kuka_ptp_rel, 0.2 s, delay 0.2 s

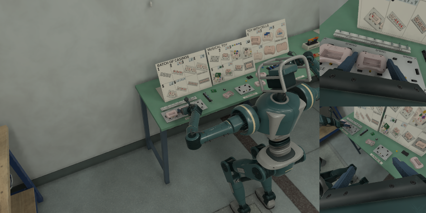R joints -1 74 50 136 -62 86 -5, 308 -267 1070, 48 57 -67, 80 -60 6, 110. L joints 16 83 -31 124 -149 44 60, 494 367 853, 81 -1 -58, -1 -100 -1, 84. Torso joints 288. Base. Camera -776 1069 2242, 68 -27 -68, -42 -91 -6

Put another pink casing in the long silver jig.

R: PTP_REL {A1 -0.75, A2 -0.91, A3 -1.25, A4 -1.31, A5 -1.15, A6 0.00, A7 -2.73}
R: GRIP(70.0)
L: PTP_REL {A1 0.01, A2 -0.07, A3 0.01, A4 0.02, A5 -0.06, A6 0.08, A7 0.02}
L: GRIP(99.5)
